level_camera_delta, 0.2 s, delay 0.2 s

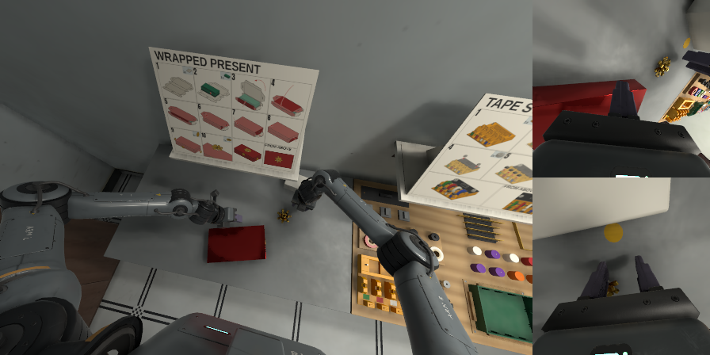R 159 844 208, 0 100 0, 93 0 -38, 48. L -117 802 139, 50 87 4, 86 -50 5, 0. Base. Camera 890, 0 92 38, 100 0 0

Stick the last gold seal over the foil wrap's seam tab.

R498502496500500500500 L498501496500500500500 B499500500
